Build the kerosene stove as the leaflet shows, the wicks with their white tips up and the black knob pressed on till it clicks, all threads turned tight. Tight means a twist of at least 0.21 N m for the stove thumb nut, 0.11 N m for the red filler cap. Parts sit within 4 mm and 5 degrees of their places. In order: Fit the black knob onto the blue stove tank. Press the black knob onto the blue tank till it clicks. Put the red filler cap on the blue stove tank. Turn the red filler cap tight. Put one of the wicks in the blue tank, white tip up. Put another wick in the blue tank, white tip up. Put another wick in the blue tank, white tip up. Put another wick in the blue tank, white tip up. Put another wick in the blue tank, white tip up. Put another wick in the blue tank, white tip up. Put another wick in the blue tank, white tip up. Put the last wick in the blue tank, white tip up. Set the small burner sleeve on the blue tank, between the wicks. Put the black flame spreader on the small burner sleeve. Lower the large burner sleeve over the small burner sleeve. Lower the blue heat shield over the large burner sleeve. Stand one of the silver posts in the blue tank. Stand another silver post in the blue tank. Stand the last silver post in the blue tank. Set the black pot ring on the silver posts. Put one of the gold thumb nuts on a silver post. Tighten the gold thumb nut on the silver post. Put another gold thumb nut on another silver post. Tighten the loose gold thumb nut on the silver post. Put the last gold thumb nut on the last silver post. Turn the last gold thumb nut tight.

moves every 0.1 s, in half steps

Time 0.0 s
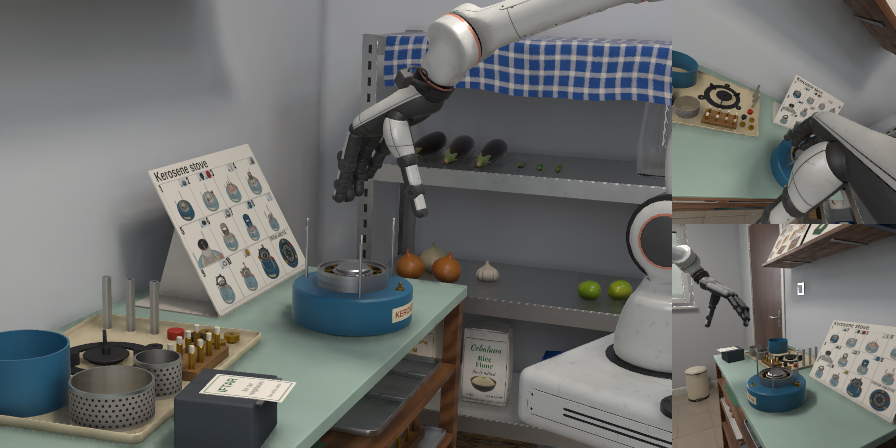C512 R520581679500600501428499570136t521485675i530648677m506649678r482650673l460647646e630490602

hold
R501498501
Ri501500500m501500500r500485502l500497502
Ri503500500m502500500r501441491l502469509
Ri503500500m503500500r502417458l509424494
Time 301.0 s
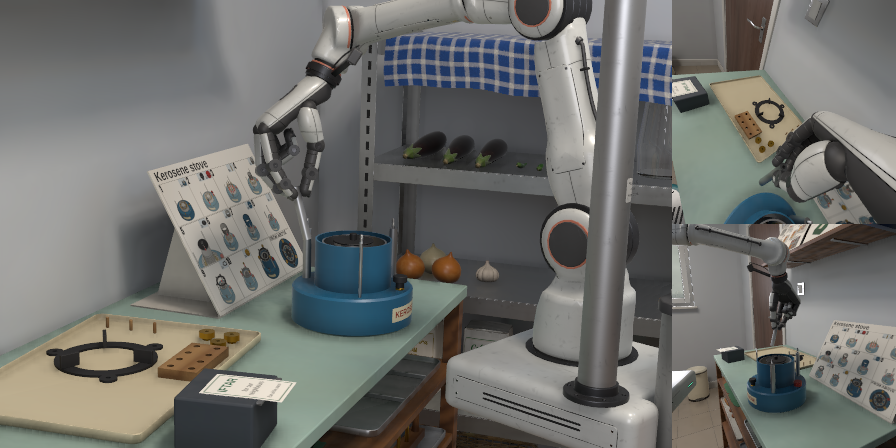C512 R489585721520597487404517478003t522554676i534578678m508578677r486560580l469560572e583504671

R579462510496472487500
R569474508495478489500
R552492505496484491500
R529508504498490492500
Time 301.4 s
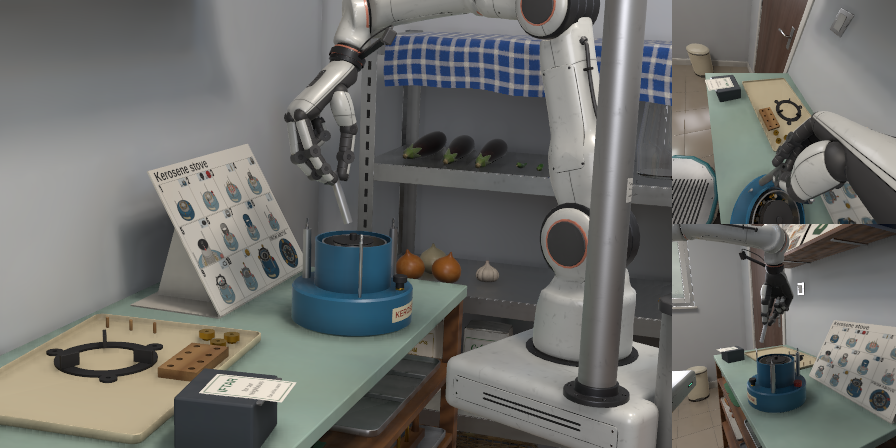C512 R504579723527596490410521462003t522554676i534578678m508578677r486560580l469560572e585504671

R512514501
R506508499498498496500
hold
R502498499499500498500
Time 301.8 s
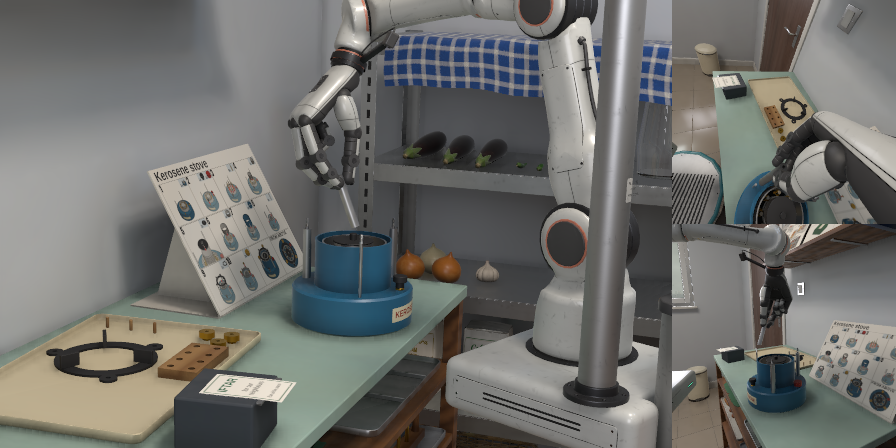C512 R505581723529595490411523460003t522554676i534578678m508578677r486560580l469560572e585504672

hold
hold
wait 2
R502500499
hold
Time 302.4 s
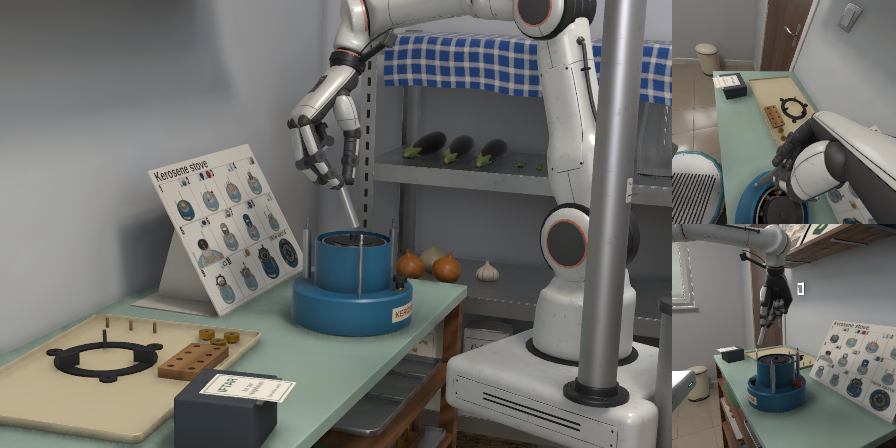C512 R505581723530595489412524460003t522554676i534578678m508578677r486560580l469560572e584504672

hold
hold
R505500497t500519493i497489495m500491496r500501499
R510502497
R512504496
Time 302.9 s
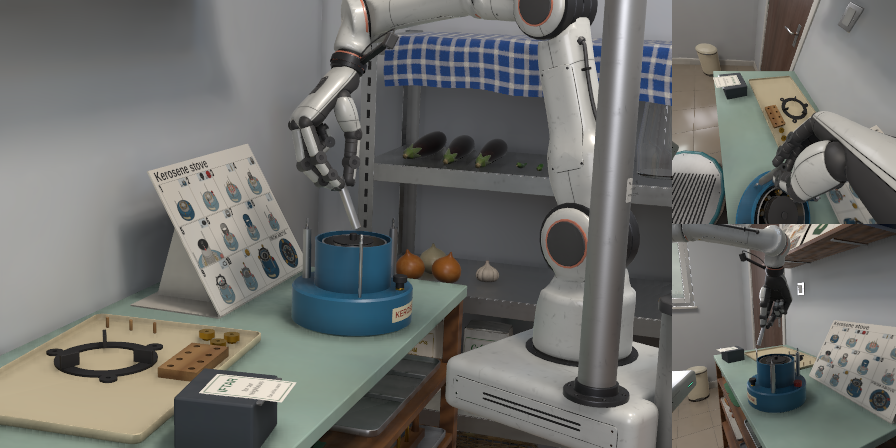C512 R506582723530595489412524460003t521554676i533578677m509578677r486561579l469560572e585504672

R510504497501500502500
R509504496
R509504496
R508504498
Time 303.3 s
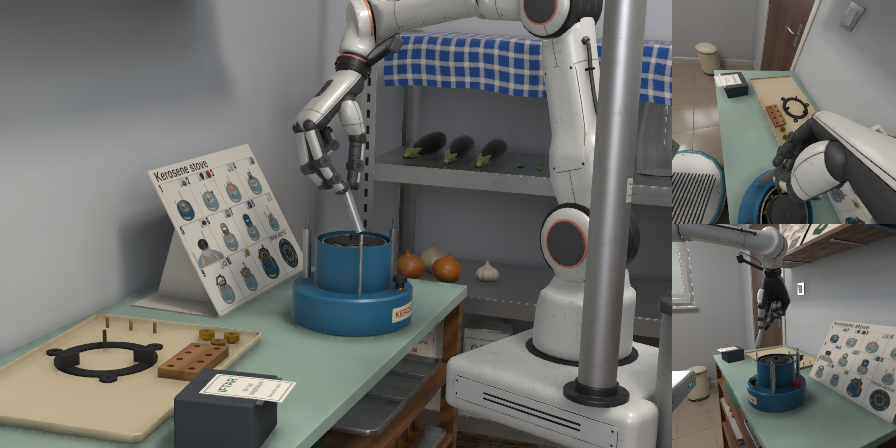C512 R508583722529595490411523460003t521554676i533578677m509578677r486561579l469560572e586504671

R504504500
R504504500
R506502499501500502500
R510500497503500505500
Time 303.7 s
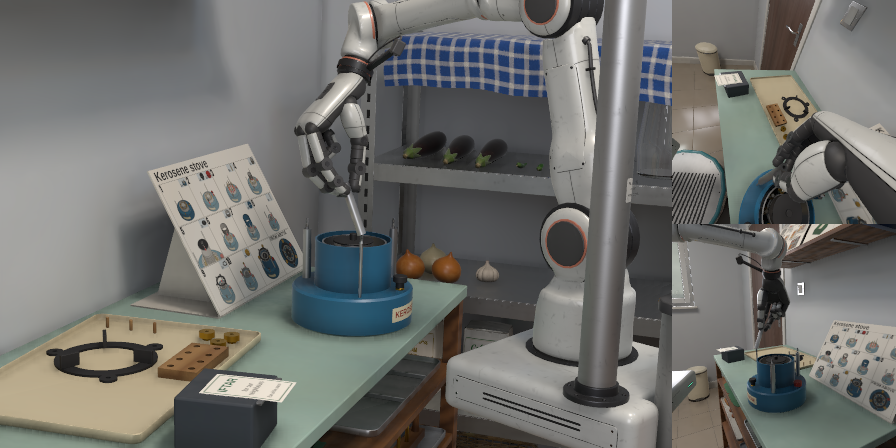C512 R508584722529595490411523460003t521554676i533578677m509578677r486561579l469560572e587504670

R513498496503500510500
R515498495504500512500
R518498496504502513500
R516498496503502514500
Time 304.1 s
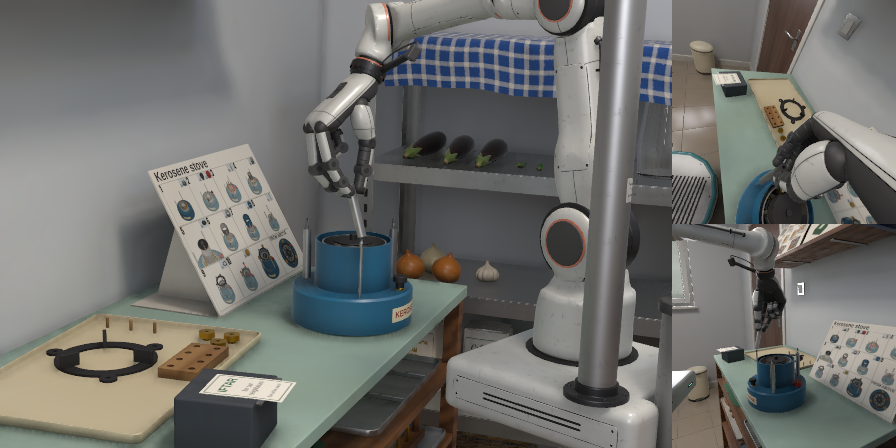C512 R511584721521598492409516461003t521554676i533578677m509578677r486561579l469560572e592502665

R515498495504500516500
R515500495505500515500
R516500496504500513500
R516500496504500513500
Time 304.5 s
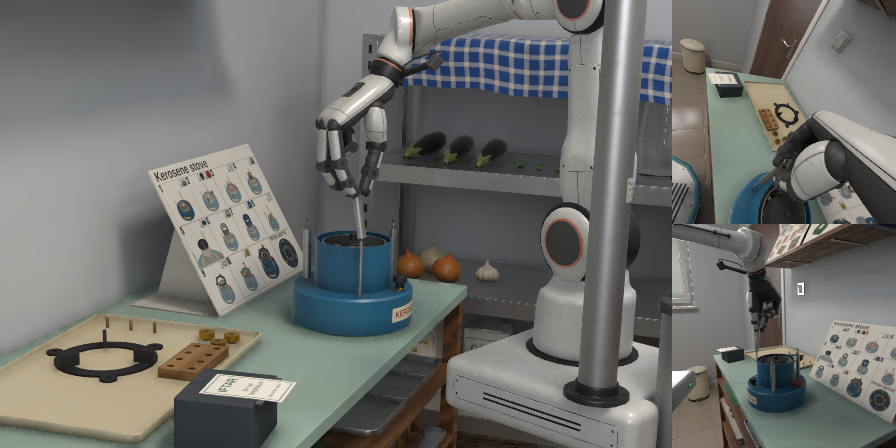C512 R513585720509599496408507461003t521554676i533578677m509578677r486561579l469560572e597502659

R516502496503500514500
R515502495502500513500
R513504496504500512500
R512506496503500510500
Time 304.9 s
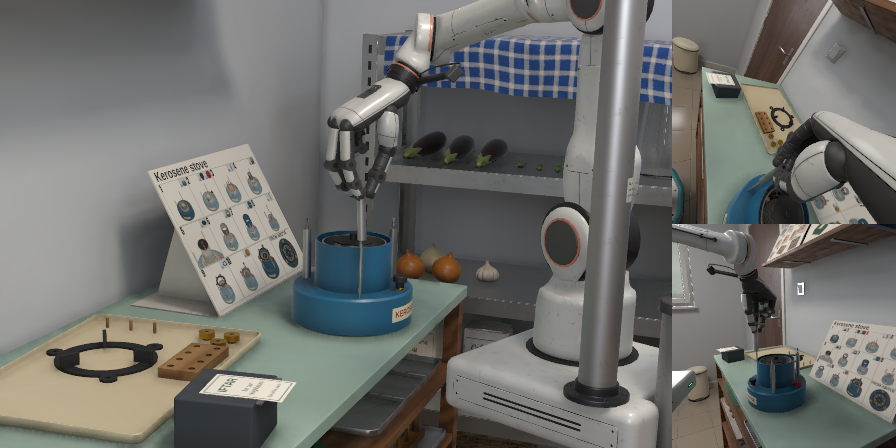C512 R516585720499600498408498461003t521554676i533578677m509578677r486561579l469560572e601501654

R508506498
R503508501501500502500
R500510500
R500508500
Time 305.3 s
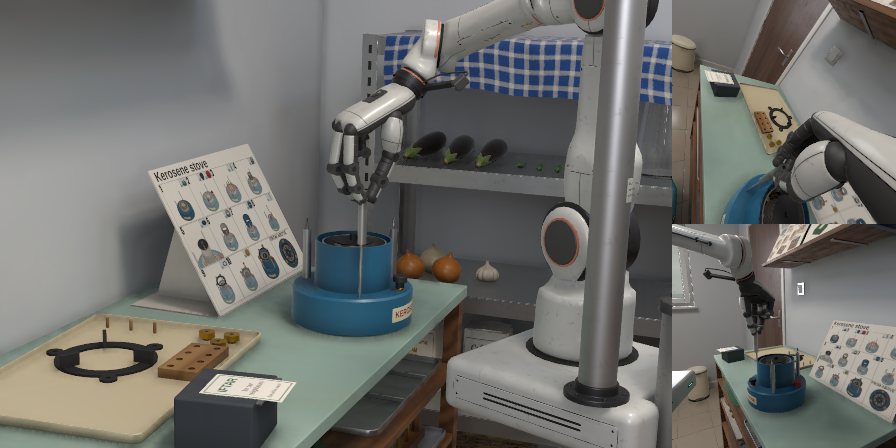C512 R516587720496600499408496461003t521554676i533578677m509578677r486561579l469560572e601501653

R502498499
hold
Ri498490497
hold
